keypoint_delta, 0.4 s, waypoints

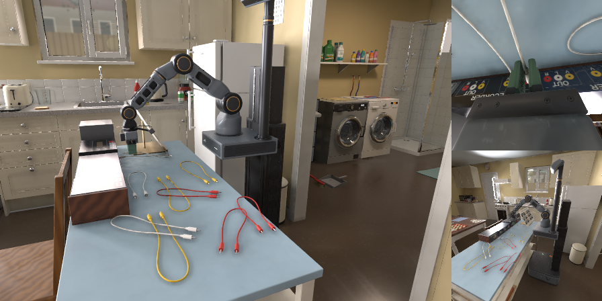R -449 393 1319, 1 100 1, 40 1 -92, 11. Base. Camera 472, 0 28 96, 100 -1 0

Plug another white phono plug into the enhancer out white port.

R493500497504500490496500509 B500500500
